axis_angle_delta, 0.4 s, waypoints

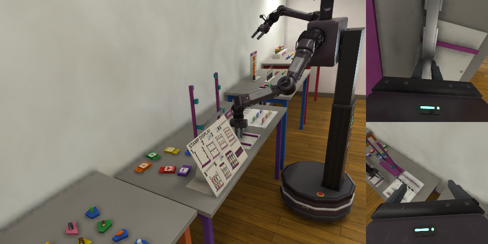R 628 -222 582, 51 54 -66, 75 -66 4, 110. L 400 493 16, 0 0 -100, -97 -25 0, 21. Base. Camera -366 1824 800, 64 -66 -39, -75 -65 -11

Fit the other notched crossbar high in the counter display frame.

right position: 0.0 0.0 0.0
left position: 0.5 0.1 4.5; rotation: 0.26 -0.96 0.00 2.2; gripper: 0.0
base: 0.0 0.0 0.0
